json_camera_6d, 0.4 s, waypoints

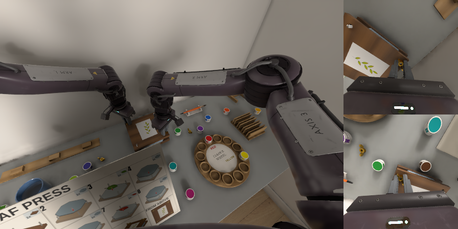R -35 84 642, 0 67 74, -60 59 -54, 13. L -229 37 681, 3 63 78, -88 -35 32, 13. Base. Camera 601, 0 -68 -74
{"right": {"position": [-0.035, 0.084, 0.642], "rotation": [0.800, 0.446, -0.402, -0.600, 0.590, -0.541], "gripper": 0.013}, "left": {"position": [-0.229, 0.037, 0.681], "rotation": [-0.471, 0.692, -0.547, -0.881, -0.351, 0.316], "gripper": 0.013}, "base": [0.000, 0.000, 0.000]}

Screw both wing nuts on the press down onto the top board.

{"right": {"position": [-0.035, 0.084, 0.641], "rotation": [0.948, 0.237, -0.212, -0.318, 0.698, -0.642], "gripper": 0.042}, "left": {"position": [-0.230, 0.038, 0.680], "rotation": [-0.167, 0.802, -0.574, -0.986, -0.127, 0.109], "gripper": 0.042}, "base": [0.000, 0.000, 0.000]}
